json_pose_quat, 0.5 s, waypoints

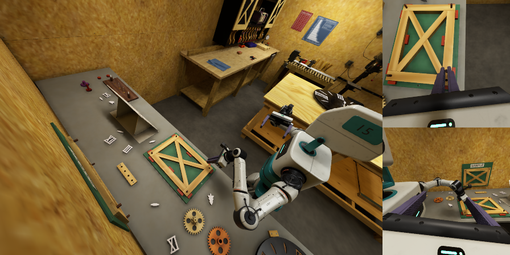R 268 14 387, -4 99 -16, 98 0 -21, 128. L 448 321 97, 45 9 -89, 20 -98 1, 9. Base. Camera 365 860 930, 33 -59 -74, -71 -67 21
{"right": {"position": [0.268, 0.014, 0.387], "rotation": [0.512, -0.584, -0.489, -0.396], "gripper": 0.128}, "left": {"position": [0.448, 0.321, 0.097], "rotation": [0.022, -0.966, -0.101, -0.235], "gripper": 0.009}, "base": [0.000, 0.000, 0.000]}

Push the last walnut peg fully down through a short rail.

{"right": {"position": [0.270, 0.014, 0.387]}, "left": {"position": [0.449, 0.321, 0.097], "rotation": [0.022, -0.967, -0.101, -0.234], "gripper": 0.000}, "base": [-0.038, 0.000, 0.000]}
